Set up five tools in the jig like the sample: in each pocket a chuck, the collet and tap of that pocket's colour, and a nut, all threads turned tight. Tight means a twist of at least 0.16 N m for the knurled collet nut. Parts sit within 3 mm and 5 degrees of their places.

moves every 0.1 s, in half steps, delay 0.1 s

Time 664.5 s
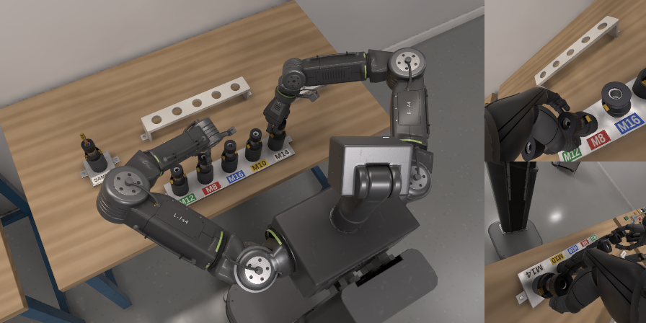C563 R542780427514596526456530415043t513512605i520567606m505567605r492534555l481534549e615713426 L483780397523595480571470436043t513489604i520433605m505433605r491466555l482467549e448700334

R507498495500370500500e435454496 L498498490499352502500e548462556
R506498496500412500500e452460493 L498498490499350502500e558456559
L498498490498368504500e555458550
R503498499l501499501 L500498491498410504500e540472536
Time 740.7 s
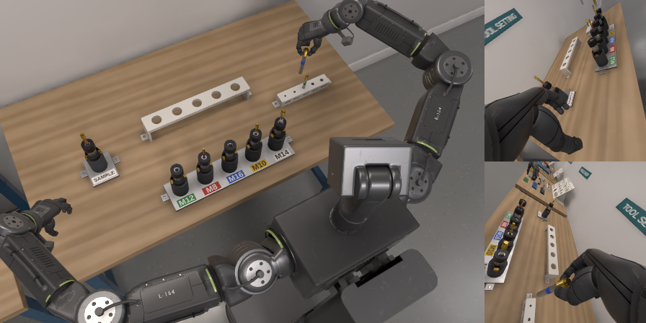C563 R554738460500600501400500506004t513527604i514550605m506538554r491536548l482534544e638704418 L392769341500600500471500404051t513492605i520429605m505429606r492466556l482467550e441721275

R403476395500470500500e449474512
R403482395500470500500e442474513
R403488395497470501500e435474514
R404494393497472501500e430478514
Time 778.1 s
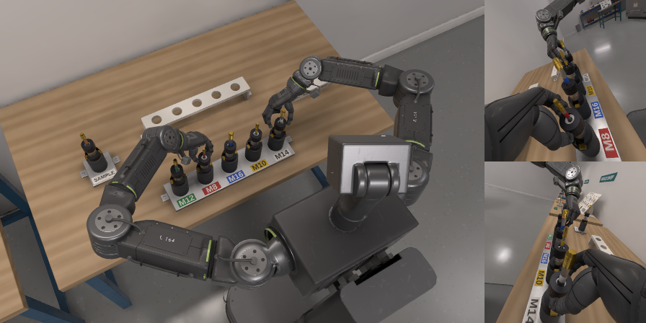C563 R542782428506590456401500487046t513510604i520568605m505569605r492534555l482533550e630731424 L483781397520597484439500421020t501475602i521441605m505444604r492464547l482465542e439720317

Lt513476492i497521493m500516494
Lt514476492
Rt500503500i500497500m500497500 Lt515476492
R503498495t500505500i500495500m500495500 Lt516475491i496520493
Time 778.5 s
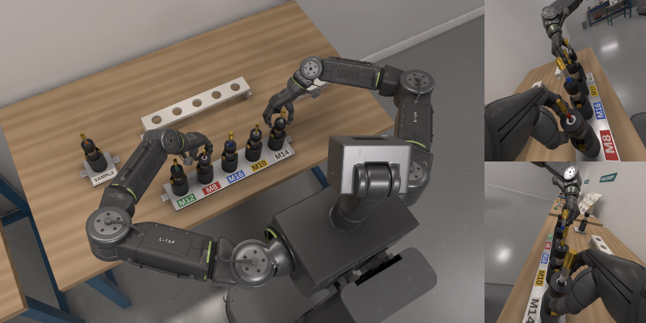C563 R542782429506590456401500487046t513510604i520568605m505569605r492534555l482533550e630731424 L483781397521597485440500420018t501475602i522443605m506445605r492464547l482465542e439720317

Rt500505500i500495500m500495500 Lt517474490
R505496496500502500500t500504500i500495500m500495500
Rt500499500i500495500m500495500 Lt518473490i496521492
R503496495500504500500i500495500m500495500 Lt519473490
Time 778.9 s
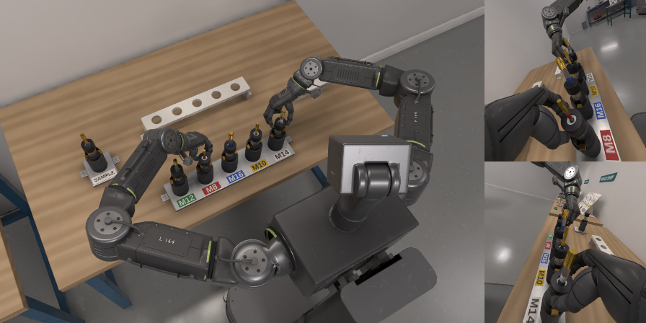C563 R542782428506590456401501488035t512514604i520562605m505562605r492534555l482533550e631731423 L483781397521597485440500420019t501475602i521443605m506445605r492464547l482465542e439720317

R503498495500506500500i500495500m500495500 Lt520473489m498515493
R503498495502510501500t500506499i499497499m500498499 Lt521472489
R505498496501514503500t501519497i499492498m500493497r500500498l500500498
R505498496499518502500t503530492i498487496m499487495 Lt521472488i495523491m500512494
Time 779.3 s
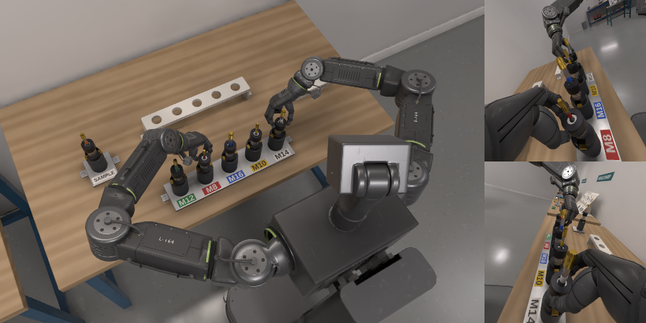C563 R542782428504590456400500492033t512514604i520559605m505559605r492534555l482533550e632731423 L482781397521597485440500420018t503475603i522442605m504448604r492464547l482465542e439720317

R505498496500518500500t503532490i498485496m499486495r500500497
R504498497500518500500t504532489i498483495m499484494l501500498 Lt522471487
R504496497500522500500m500484494r500500498
R506498496500546500500r500500498l501500498 Li500522492m501510495
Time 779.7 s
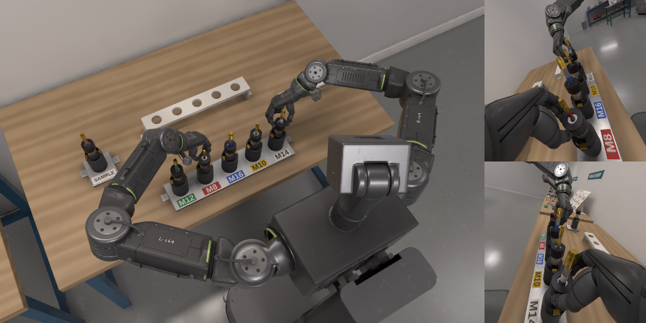C563 R542782428499590456400500502029t512516604i520558605m504558605r492534552l483533547e635731422 L482781398520597485440500420017t505475603i517443605m504449604r492464547l482465542e439720317

R509498496503572499500r500500498l500500498
R512498495502592501500e555464476 Lt509473488i501518494
R513498493501600503500t502533488r500500498l500500498e547470474
R512498490500594504500e535488480
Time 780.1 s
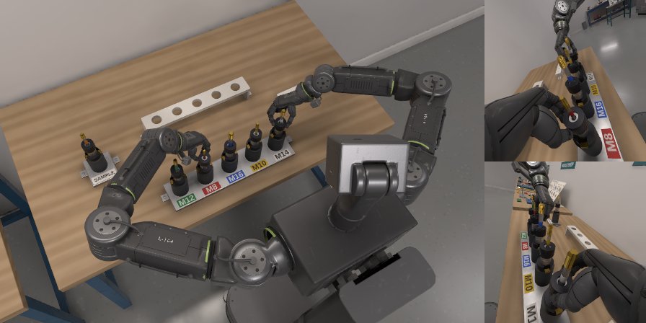C563 R542782429484591460409502540029t514516604i521557605m505558605r492534550l482533545e644726418 L482781398520597485440500420015t506474602i518442605m504449603r492464547l482465542e439721317

R510498489500584504500e520500488 Lt510473489i499521494m500512495
R507498490501578503500r500501498l500501499e509512496
R507498490501576503500
R505498489501576503500 Lt510486494i497521493m500511495
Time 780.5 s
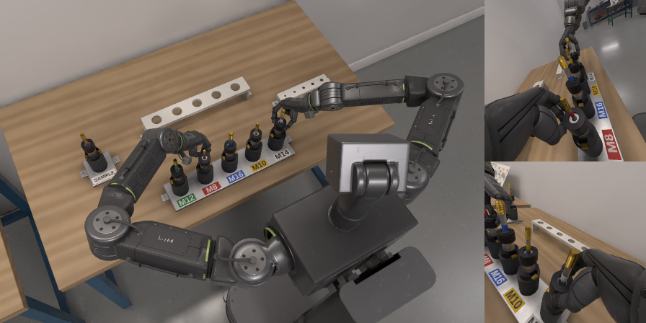C563 R543782429467590472437501578029t512517604i521558605m505559605r492534548l482534544e647727416 L482781398521597485441500419000t505457597i521445606m505452603r492464547l482465542e439720317

R505498491502576501500 Lt510488495m500512495
R505498491502576501500t506531489r499501499l500501499
R506496492502576501500 Lt509487494i496521492m499513494
R506498492502570501500e436518528 Li496521492
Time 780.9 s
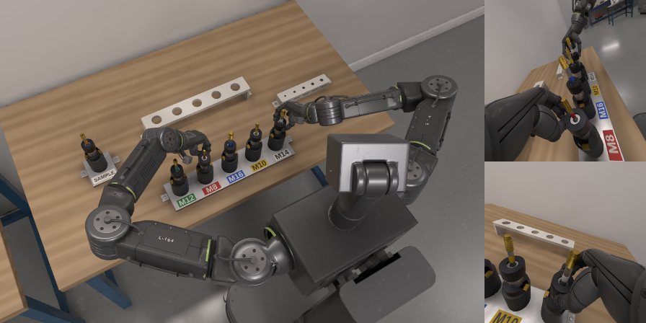C563 R543782428458590488474501596028t508518604i521558605m506560605r492535547l482535543e642731419 L482781399521597486441500419000t507457598i521446606m506452604r492464547l482465542e439720317

R504498488502562501500t511531490m499482493r500501500e426484534 Lt509487493i496521492m498514493
R504498488502554501500e408422541 Lt509487493i496522492e501500503
R505498491503544499500t513530489i496483494e409396534
R507498495504534497500e417400523
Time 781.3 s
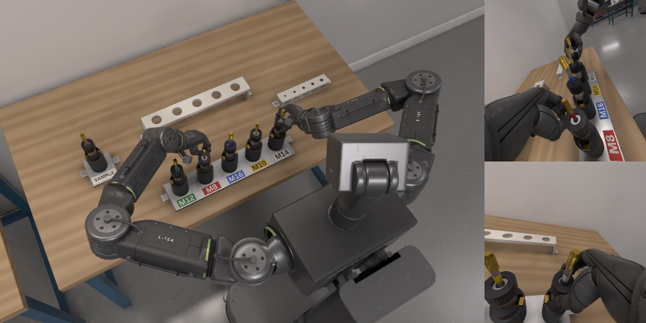C563 R543782428455589501506502600028t506519603i522558605m507561606r491536547l482535543e630723424 L482781399521597485441500419000t506456597i525448606m506452604r492464547l482465542e439720317

Rt516530490m497480492e449434512 Lt509487493m498516492
Li490519493
Rt518530489m498479491
R503496495500500500500 L504496493500500500500
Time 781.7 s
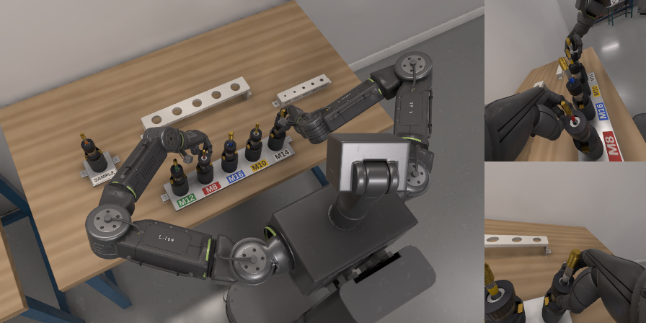C563 R543782428456590507516501599028t505518603i522558605m505560606r492536547l482535543e624715425 L483781399521597485441500419000t505455597i527448606m505451605r492464547l482465542e439720317

R499496493t518531488m500482492
Lt510486493i491519492m499517491
hold
Rt516531488i496481493
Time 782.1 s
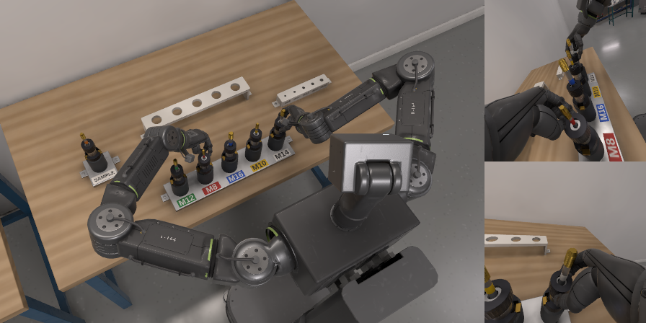C563 R544782428456590506515501599028t509518604i521559606m506559605r492536547l482535543e625715425 L483781399521597485441500419000t507455598i526453605m506451605r492464547l482465542e439720318

R498496495500500500500 L499498493500500500500t509485492m497518491
Li491516493
hold
Rt517532488 Li491516493m496519490
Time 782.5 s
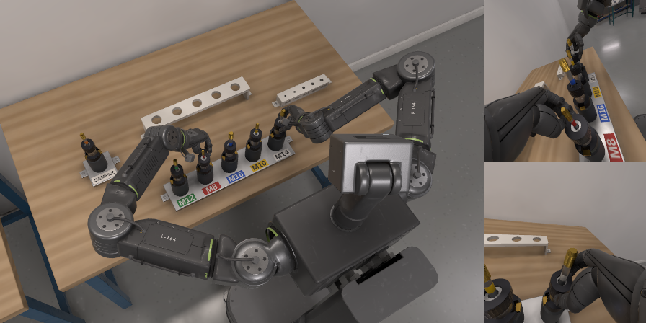C563 R544782428456590505514501599028t509518604i521559605m506559605r492536547l482535543e625715425 L484780400521597486441500419000t508455599i525454605m507451606r492464547l482465542e439720318

Rt515531489m499484493 Lt508484491
R496496494t509515497i498491498m499492497 L496500489t507489495i492513495m497515492r500500501l500500501
R495496493t499500500i500501500m500500501 L495500484t505508503i495497500m498502497r500501503l500500502
Rt500499500m500501500 Lt504530505i497482500m498485499r500502507l501502506
Rt501498500i500501500m501501500 L495498484t503536505i500480500m498482500r500501505l500502504
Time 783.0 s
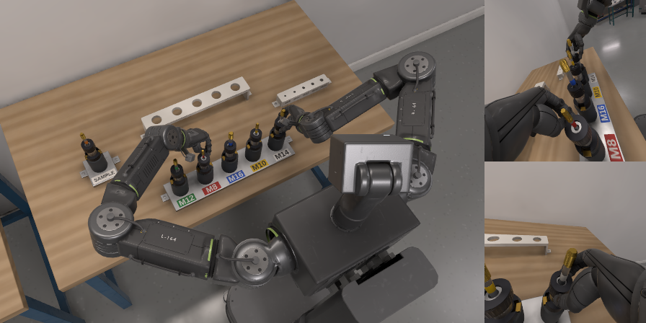C563 R543782428456589505514501599031t507516604i521560606m505560606r492536547l482535543e625715425 L484780400521597486441501419000t508453598i521452606m508449606r492465549l482465544e439720318

R496496494t502498500i500502500m500501499 L497488485t503544505i499480499m499484500
R496494494502502501500t502497500i500503500m500502500 L499476484t505546504i499490499m499491500r500500502l500500501
R499478493t503493500i500508500m500509499r500498502l500499501 L499454484500500500500t508547503m499497499l501500501
R499452493t504493500m500508499r500498505l500498505 L500432482t512547501r500500502
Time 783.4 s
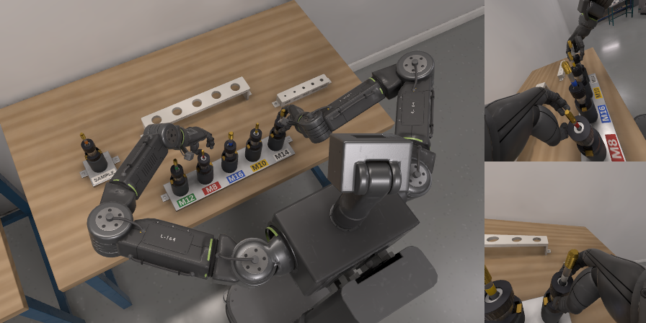C563 R543781428456589506515501599037t509513604i521563606m505563606r492536547l482535543e625715425 L483777400520597485441500419035t504479601i520432605m506431606r492466554l482467548e439719317

R500418496t503497500i499505499m500505499r500498505l500499503e511446488 L500418491501496498500t509512500l500500501
R500390500r500500503l500499502e516426481 L498416499498488499500t501489502r500500501l500500502
R497382501501486498500t501502501i499500500r500500502l500500501e531428475 L494432499497476496500t498484503
R488392496499466497500r500500502e546446472 L485452490497460496500t497486502
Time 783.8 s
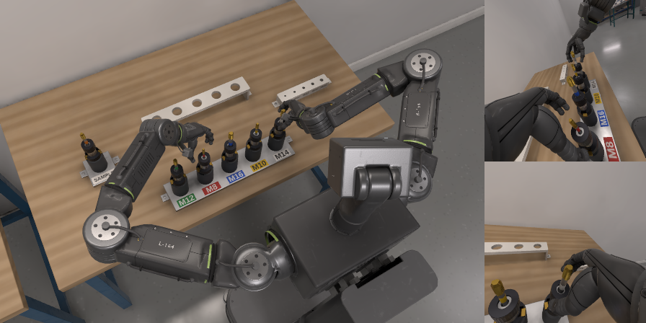C563 R543768427455589507515500599048t512509604i520569605m505569605r492534552l482533546e628705422 L482765398522597486444501417057t515501603i520431605m505431605r492466555l482467550e439714314

R475416487499442497500l501500501e549468473 L479468480498450495500
R459438479501424498500r500500502l501500501e539484480 L474480476498444495500
R448458474501414498500l500500501e524492488 L472486477499440493500t500498500e496486442
R442472473503410499500l500500501e506496496 L471492478497440492500e499488444
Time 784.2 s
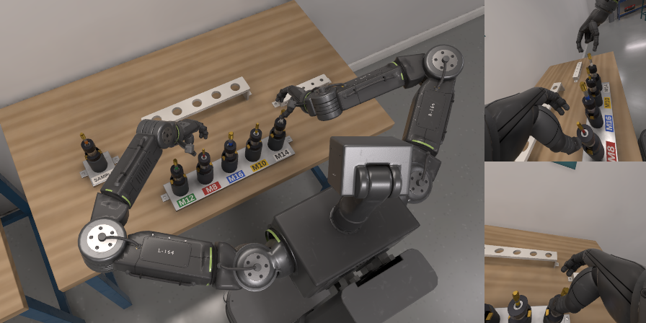C563 R538755425458590492484501599046t513510605i520568606m505569605r492534554l482533548e634701419 L479760395527596492469501405047t512491605i520431605m505431605r492466555l482467550e438712305

R438480473502408501500r500500501l500500501e492494503 L469494477497440492500
R436488472502408501500l500500501 L470496476499440493500
R434490471502408501500l500500501 L470496476501440494500
R433494468502408501500l500500501 L471498474502440492500
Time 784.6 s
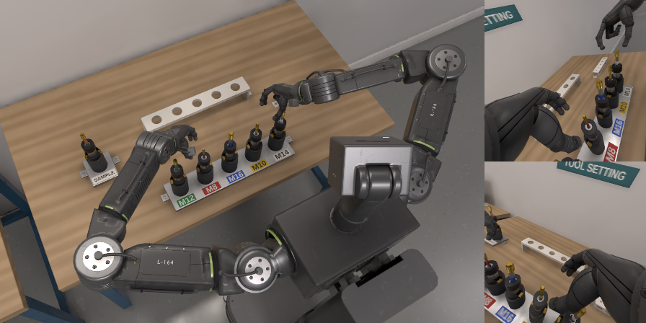C563 R528752420469591473437501578046t513510605i520568606m505569605r492534555l482533549e631700420 L474759392533595501502500400046t513490604i520431605m505431605r492466555l482467550e438711296

R430498469502408501500 L472500475502440492500
R430502469504408502500 L472502475502440492500
R431506467503408504500 L472504477502440492500
R432512466501406503500 L472504477504440493500
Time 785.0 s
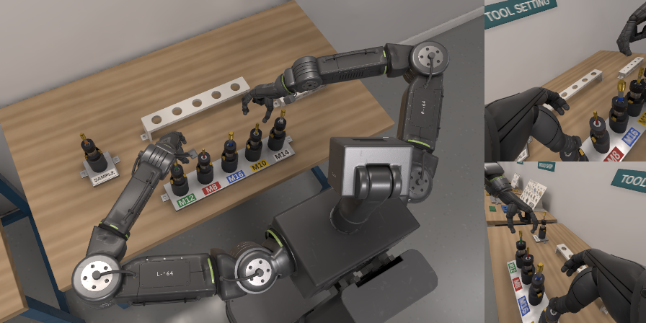C563 R518752415487592463407501537046t513510605i520568606m505569605r492534555l482533550e619704424 L469760389534593513536500407046t513490604i520431605m505431605r492466555l482467550e438714288

R435516465501406503500 L474508476503440495500
R436522463501406503500e374564510 L476512477505440496500
R444530465501408503500e370560499 L481526479505446496500
R451540468503408504500e367556488 L488542485505458496500
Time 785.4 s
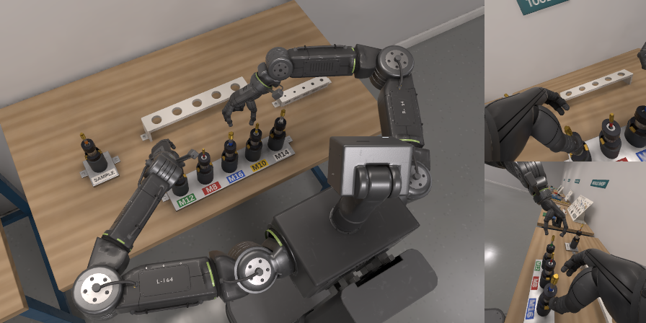C563 R508755410507592462401501485046t513510605i520568606m505569605r492534555l482533550e599715427 L464761385531591526565500424046t513490604i520431605m505431605r492466555l482467550e439717285

R467566477503426504500e395558485 L496562491502472496500
R482600486501452503500e432566488 L500578496e495512520
R495614493e467566490 L503580499500494500500
R502606496e486558493 L504570500
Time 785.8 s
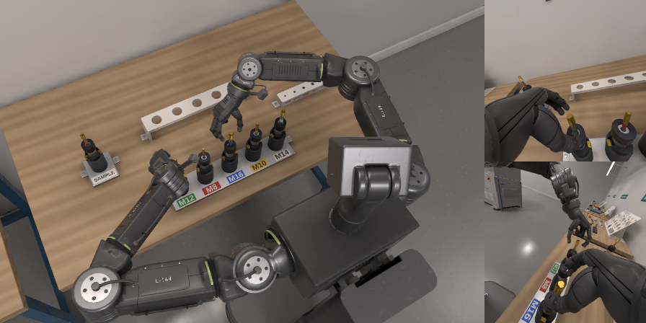C563 R502767406520593467414500449046t513510605i520568606m505569605r492534555l482533550e586725425 L463772384528590532576500435046t513490604i520431605m505431605r492466555l482467550e438719287

R505582498e491542495 L505554498
R504556497 L504536497
R503534499 L502522496
R503516499
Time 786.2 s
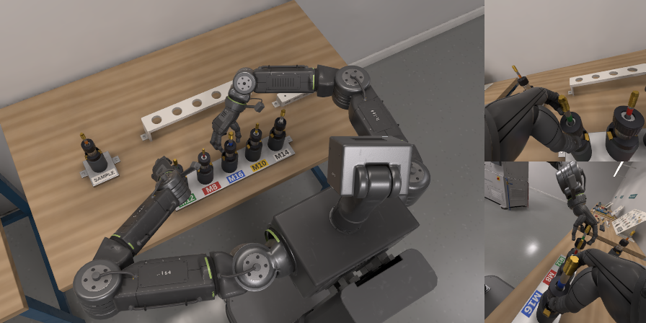C563 R502780406520593468415500448046t513510605i520568606m505569605r492534555l482533550e585731424 L463780384528591532576500435046t513490604i520431605m505431605r492466555l482467550e438720288

R503508499 L503504499e498508504
Le499508502
hold
hold
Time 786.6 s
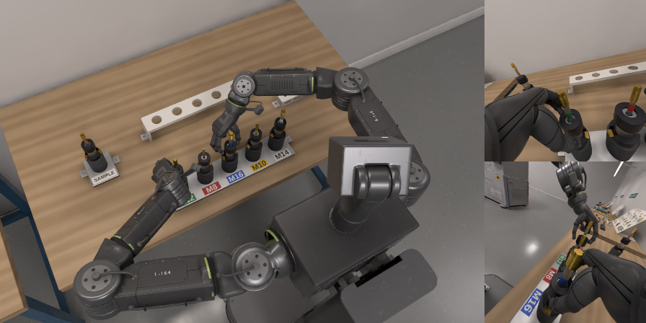C563 R502781406520593468415500448046t513510605i520568606m505569605r492534555l482533550e585731424 L463781384528591532576500435046t513490604i520431605m505431605r492466555l482467550e438721288

R503498499
hold
hold
hold
R504498500 L504498500
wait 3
L504498500t500497500i500504500m500503500
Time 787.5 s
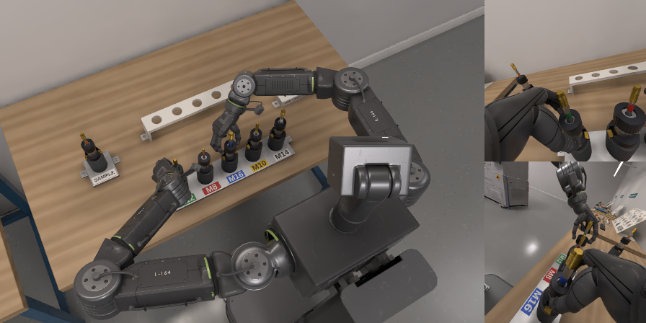C563 R502781406520593468415500448046t513510605i520568606m505569605r492534555l482533550e585731424 L463781384528591532576500435046t513490604i520431605m505431605r492466555l482467550e438722289

L505498503t500495500i500505500m500505500
L506498505i500505500
L504498505500502500500t500496500i500505500m500505500
Lt500496500i500504500m500505500
L502498501500504500500t500501500i500504500m500505500
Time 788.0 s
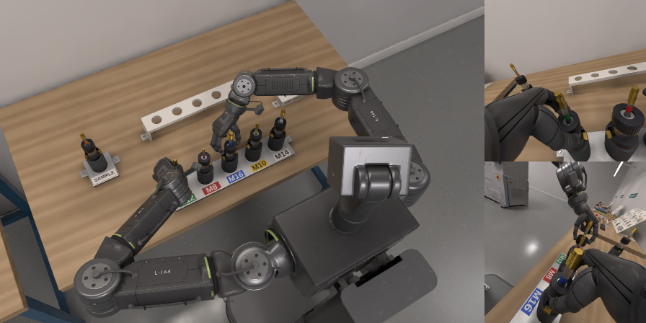C563 R502781407520593468415500448046t513510605i520568606m505569605r492534555l482533550e585731424 L463781385528591532576500434035t513486605i520438605m505437605r492466555l482467550e438721290

L503498499500510500500i500504500m500505500
L502498501500524500500i500504500m500499500
L502500501500542500500t500498500i500499500m500501500
R505498498 L502500501500566500500t501485498i499505499m500507498r500500499l500500499
